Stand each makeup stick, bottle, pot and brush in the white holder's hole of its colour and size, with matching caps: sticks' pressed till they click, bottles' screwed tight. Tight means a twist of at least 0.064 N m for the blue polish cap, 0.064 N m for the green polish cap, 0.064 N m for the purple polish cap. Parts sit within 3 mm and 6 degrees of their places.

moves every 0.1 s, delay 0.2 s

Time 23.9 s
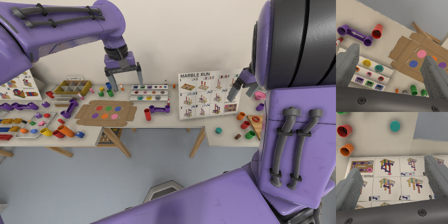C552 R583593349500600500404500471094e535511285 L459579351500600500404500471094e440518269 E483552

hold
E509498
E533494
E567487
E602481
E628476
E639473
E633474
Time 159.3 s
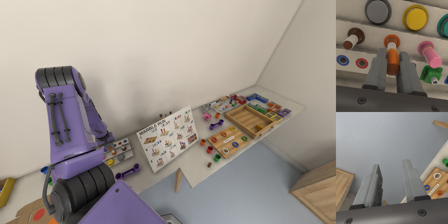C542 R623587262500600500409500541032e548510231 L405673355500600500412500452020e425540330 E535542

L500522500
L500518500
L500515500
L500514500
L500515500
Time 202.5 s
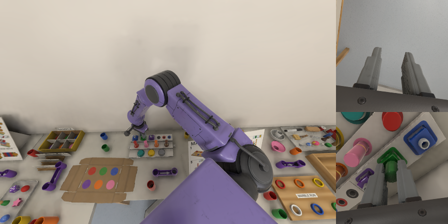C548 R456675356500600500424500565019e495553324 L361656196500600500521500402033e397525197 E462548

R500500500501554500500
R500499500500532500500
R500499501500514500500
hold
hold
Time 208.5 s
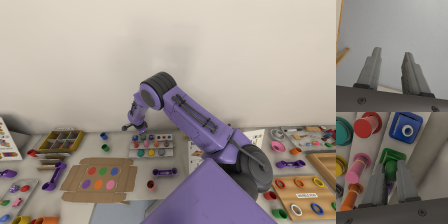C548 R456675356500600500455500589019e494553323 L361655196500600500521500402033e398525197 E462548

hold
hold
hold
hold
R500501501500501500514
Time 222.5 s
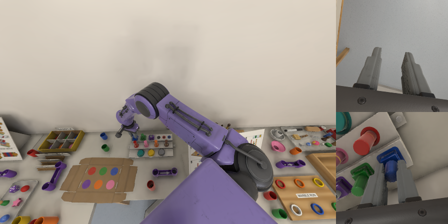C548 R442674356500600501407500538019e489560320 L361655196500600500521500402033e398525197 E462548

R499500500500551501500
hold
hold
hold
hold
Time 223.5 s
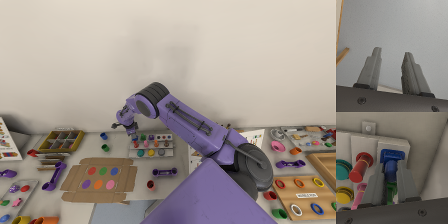C548 R441675356500600500465500594029e489560321 L361655196500600500521500402033e397525197 E462548

R500500500500496500500
R500500500500479500500
R500500500500459500500
R500500500500443500500
R500500500500434500500
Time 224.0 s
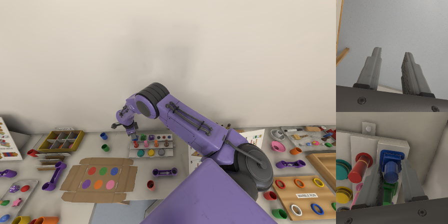C548 R441675356500600500456500590029e490560322 L361655196500600500521500402033e398525197 E462548

R500500499500431500500
R500500500499429500500
R500500500499429500500e516505518
R500500500499429500500
R500500500500429501500
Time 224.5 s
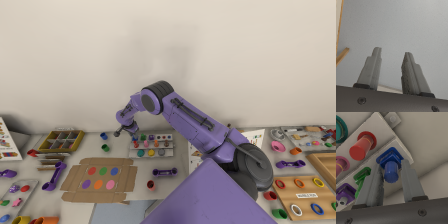C548 R441675356500600500403500526029e494561327 L361655196500600500521500402033e398525197 E462548

R500499500500429501500
R500500500500429500500
R500500500500429500500
R500500500500429500500e516511515
R500500500500429500500
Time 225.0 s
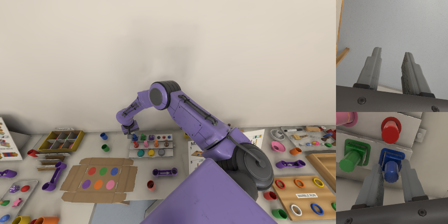C548 R441675355500600500416500446029e499563332 L361655196500600500521500402033e397525197 E462548

R501500500500429500500
R501499501500429500500
R500500500500429500500
R500500500500432500500
R500500500500450500500
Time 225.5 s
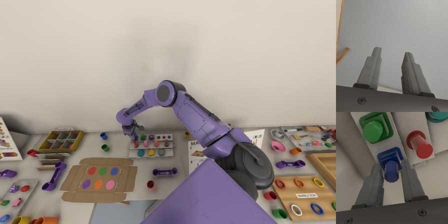C548 R442675355500600500503500400029e505568337 L361655196500600500521500402033e398525197 E462548

R500500500500470500500
hold
hold
hold
hold
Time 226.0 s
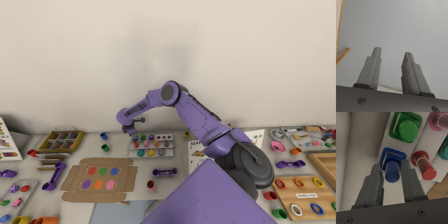C548 R441675356500600500553500415029e507569339 L361655196500600500521500402033e398525197 E462548

R500500500500500500482
hold
hold
hold
R500500500500501500500
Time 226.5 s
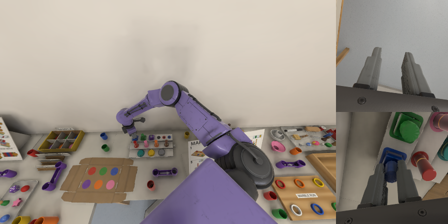C548 R441675356500600500554500416019e507570339 L361655196500600500521500402033e398525197 E462548

R500501500500508500500e502502501
R500501500500518500500
R500501500500536500500
R500501500500554500500
R500501500500567500500
R500501500500573500500
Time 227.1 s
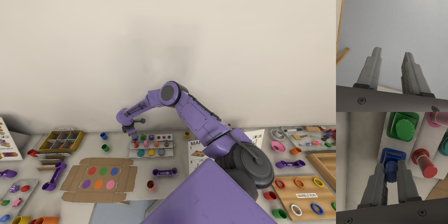C548 R441675356500600500534500406019e506569338 L361655196500600500521500402033e397525197 E462548

R500501500500575500500e488490489
R500501500500576500500
R500501500500577500500
R500501500500577501500
R500501500500577500500
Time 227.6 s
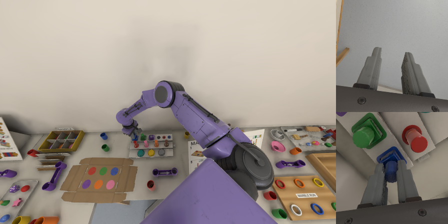C548 R441675356500600500444501417019e500565334 L361655196500600500521500402033e397525197 E462548

R500500500500577500500
R500500501500577500500
R500500501500577500500e488494485
R500500501501576500500
R500500501501576500500
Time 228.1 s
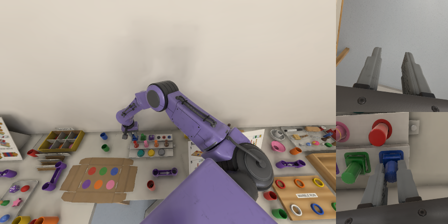C548 R442675355500600500400500503019e495561327 L361655196500600500521500402033e398525197 E462548

R499500501501576500500
R499500501500573500500
R499500500500555500500
hold
hold
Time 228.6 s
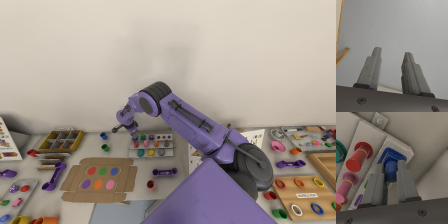C548 R442675356500600500447501585019e490561321 L361655196500600500521500402033e398524197 E462548

hold
hold
hold
R499500500500500501510
hold
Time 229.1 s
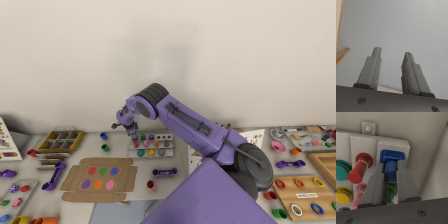C548 R442675356501600500465501593019e489560320 L361655196500600500521500402033e398525197 E462548

hold
hold
R501499500500497500500
R501499500500479500500
R501500500500459500500
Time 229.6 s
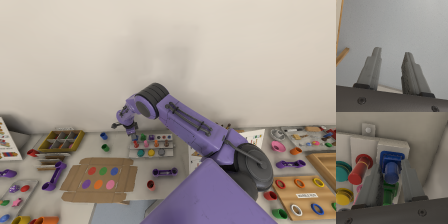C548 R441675356500600500464500593029e489560320 L361655196500600500521500402033e398525197 E462548

R500500500500442500500e511502515
R500500500500434500500
R500500500500431500500
R500500500500430500500
R500500500500429500500
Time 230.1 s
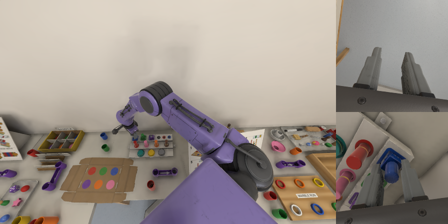C548 R441675355500600500414500551029e493561325 L361655196500600500521500402033e398525197 E462548

R500500500500429500500
R500500500500429501500e516507518
R500500500500429501500
R500500500500429501500
R500500500500429500500
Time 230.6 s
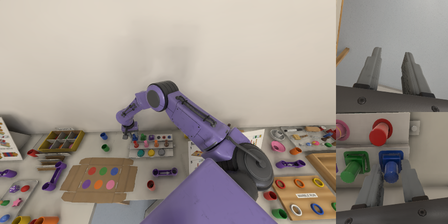C548 R442675356500600500404500471029e496562329 L361655196500600500521500402033e398525197 E462548

R500500500500429500500
R500500500500429500500
R500500501500429500500e514513513
R500499501500429500500
R501500500500429500500
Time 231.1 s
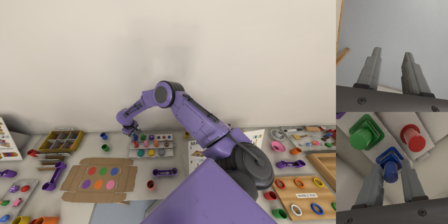C548 R441675355500600500466500406029e502566335 L361656196500600500521500402033e398525197 E462548

R500499500500432500500
R501500500500450500500
R500500500500470500500
hold
hold
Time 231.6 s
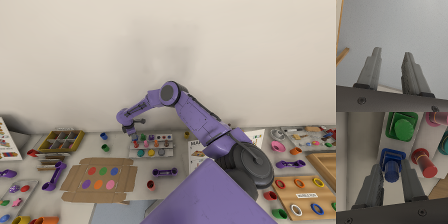C548 R441675356500600500547500412029e506570339 L361655196500600500521500402033e398525197 E462548

R500500500
hold
R500500500500500500482
hold
hold
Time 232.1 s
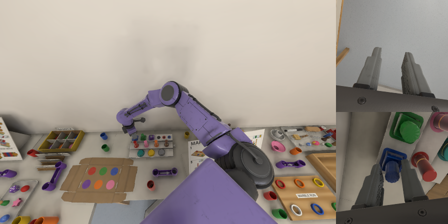C548 R441675356500600500553500415025e507570339 L361655196500600500521500402033e398525197 E462548

hold
R500500500500501500500
R500501500500508500500
R500501500500518500500e498500499
R500502500500536500500
R500502500500553500500
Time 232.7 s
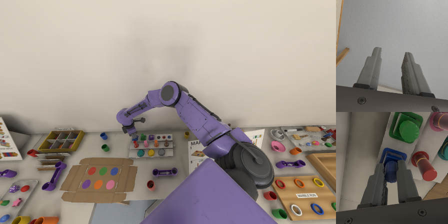C548 R441675356500600500548500412019e506570339 L361655196500600500521500402033e397525197 E462548

R500501500500567500500
R500501500500573500500e487490490
R500501500500576500500
R500501500500577500500
R500501500500577500500
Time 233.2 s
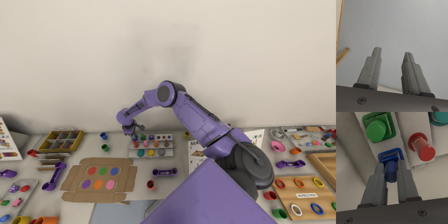C548 R441675356500600500471500404019e503566336 L361655196500600500521500402033e398525197 E462548

R500501500500577500500
R500501500500577500500e487492486
R500501500500577500500
R500501500500577500500
R500500500500577500500
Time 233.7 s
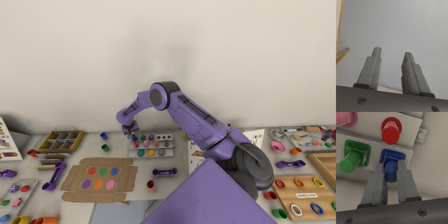C548 R442675356500600500407500464019e498563331 L361655196500600500521500402033e397525197 E462548

R500500500500577500500
R499500501501576500500
R499500501501576500500
R499500500501573500500e488498485
R499500501501555500500
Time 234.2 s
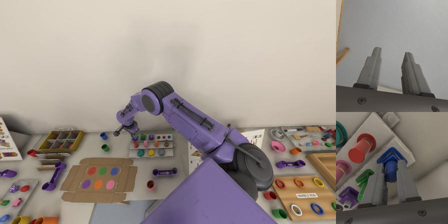C548 R442675355500600500425501566019e491561324 L361655196500600500521500402033e397525197 E462548

R499500501
R499500501500515500500
hold
hold
hold
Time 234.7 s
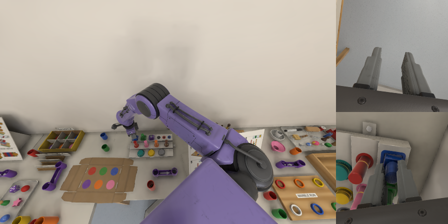C548 R442676355500600500464500593019e489561321 L361655196500600500521500402033e397525197 E462548

R500500501500500501513
hold
hold
R500500500500500500500
R500498500
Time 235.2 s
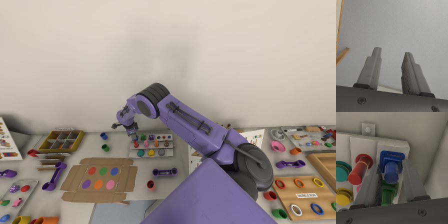C548 R441676356500600500465500594032e490561321 L361656196500600500521500402033e398525197 E462548

R501489500
R505480500
R521477500500501500500
R539480500500502500500
R558485500500503500500
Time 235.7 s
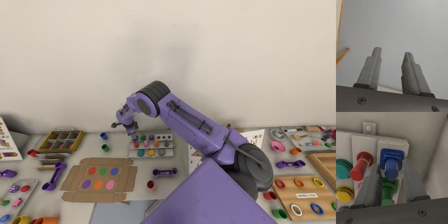C548 R442672356500600500465500594032e490559321 L361656196500600500521500402033e398525197 E462548

R570487501500503500500
R576488501500504500500
R579488502500505499500
R580488502500505499500
R580487503499506499500
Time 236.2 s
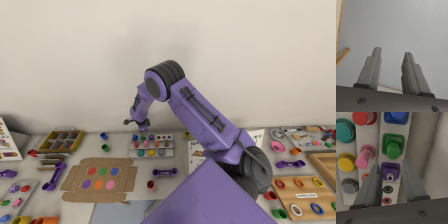C548 R464666356499600500468499595032e498544323 L361655196500600500521500402033e397525197 E462548

R580487503499506500500
R579487503499506500500
R579487503500507500500
R579486504500507499500e551479506
R579486504500507499500
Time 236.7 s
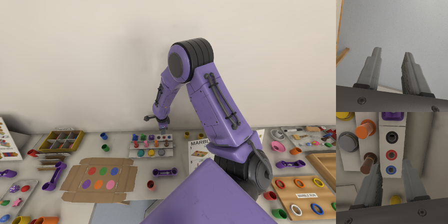C548 R497661358499600500477500597032e518530327 L361655196500600500521500402033e397525197 E462548

R579486504500507499500
R579486504499507499500
R580486505499507499500
R580486505499507499500
R580486505500508499500
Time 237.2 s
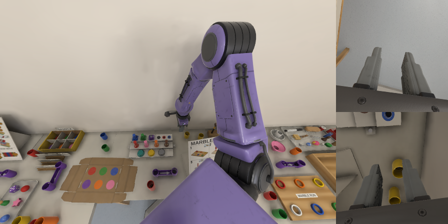C548 R524656359499600500485500599032e534524328 L361655196500600500521500402033e398525197 E462548

R580487504500508499500
R580487505500508499500
R580487505500508499500e550497485
R581488505500507499500e545499485
R581489505500507499500e536501488
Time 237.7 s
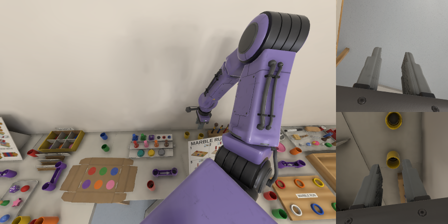C548 R556650361499600500496500600032e558520323 L361655196500600500521500402033e398525197 E462548

R582491504500507499500e525503493
R582493505500507499500e518506499
R583495505500507499500e514510505
R582499505500507499500e514515511
R582505505500506499500e514521516
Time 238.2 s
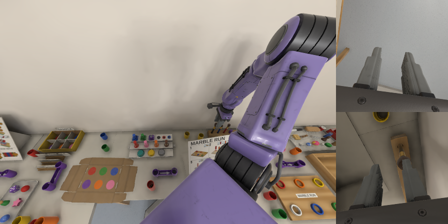C548 R586647363499600500505500600032e570522320 L361655196500600500521500402033e397525197 E462548

R578515505500506499500e516530523
R571527506500505499500e517540528
R554543508500505499500e518548530
R535556509501504499500
R514559510501504499500
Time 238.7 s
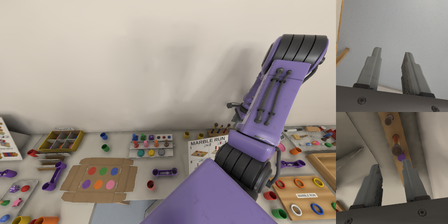C548 R614653365499600499513501599032e576533329 L361655196500600500521500402033e397525197 E462548

R500553509
R495536507
hold
hold
hold
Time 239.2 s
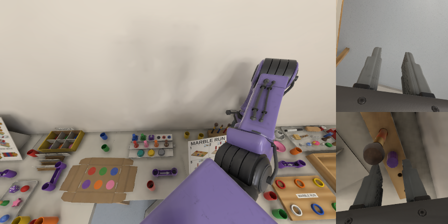C548 R616671368499600500516500599032e581547335 L361655196500600500521500402033e398524197 E462548

R500501500
hold
R500502500
R501509499500500499500
R502518499
R502523499
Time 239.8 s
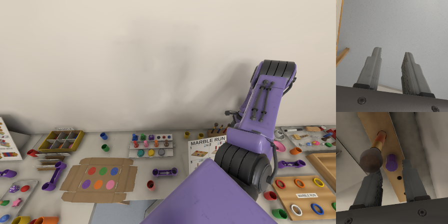C548 R616672368500600500516500599032e581548335 L361655196500600500521500402033e398525197 E462548

R501522500
R501516500
R500509500
hold
hold
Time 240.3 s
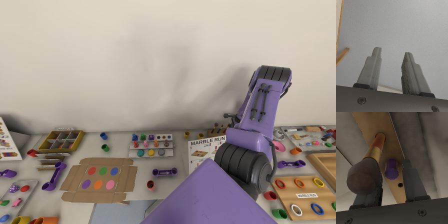C548 R617679368500600500516500599032e583553336 L361655196500600500521500402033e397525197 E462548

hold
hold
R500500500500500500468
hold
hold
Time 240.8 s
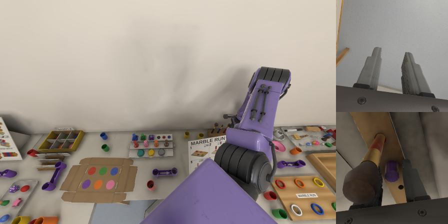C548 R617680368500600500516500599032e583554336 L361655196500600500521500402033e398525197 E462548

hold
R500497500
R500487500
R500473500
R501456498499495500500
R501442495499490500500
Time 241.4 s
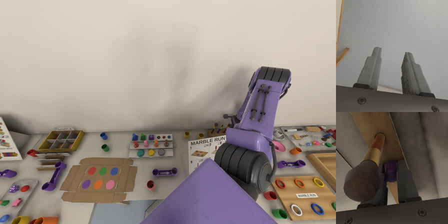C548 R617678367500600500516500599019e582552336 L361655196500600500521500402033e398525197 E462548

R497434488499484500500
R491432482500480500500
R477440478500477501500e469447476
R462452478499475501500e460453481
R448468481499474501500e457462485
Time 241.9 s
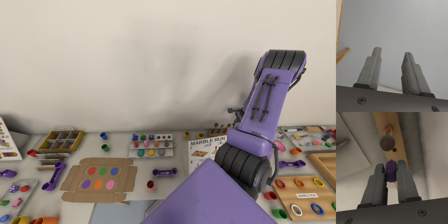C548 R616656364501600501500499600019e575533329 L361655196500600500521500402033e398525197 E462548

R440481486499473500500
R437491489499473500500
R438497492499472500500
R440500494499472501500
R441502496500472501500
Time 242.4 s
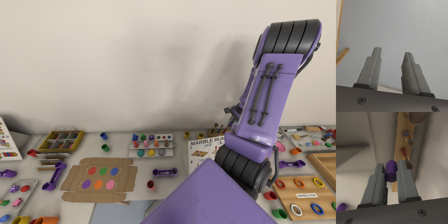C548 R596646358501600500467500594019e561521324 L361655196500600500521500402033e398525197 E462548

R442503498500472501500
R443504498500472501500
R444505499500473500500
R445506499500473500500
R446506500500473500500
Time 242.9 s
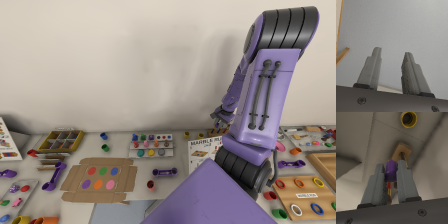C548 R574647357500600500435500576019e553518322 L361655196500600500521500402033e398525197 E462548

R446506500500473501500
R447506500500472501500
R446506500500473501500
R446507500500472501500
R446507501500473501500
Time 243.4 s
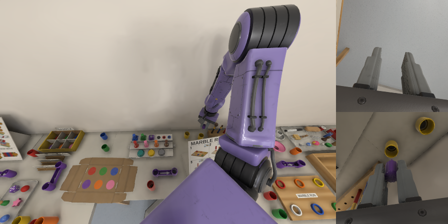C548 R556649357501600500414501552019e546518322 L361655196500600500521500402033e398525197 E462548

R445507501500472501500
R445508501500473500500
R444508501500473500500
R443508501500473500500
R441509501500473501500
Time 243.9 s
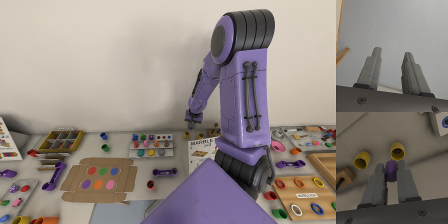C548 R535651358500600500402500518019e536520323 L361655196500600500521500402033e398525197 E462548

R439509500499473501500
R437510500499473501500
R435510500500472501500
R431511500500472501500
R427511499500473501500
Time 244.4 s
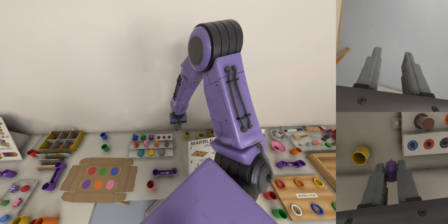C548 R513655358501600500402501483019e524524324 L361655196500600500521500402033e398525197 E462548

R424512498500474501500
R424513497500476501500
R432514496500480501500
R443514495500484501500
R462511496
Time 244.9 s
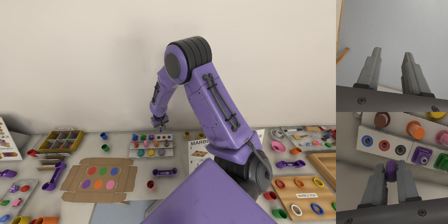C548 R486659358501600500414500449019e511532324 L361655196500600500521500402033e398525197 E462548

hold
hold
hold
hold
hold
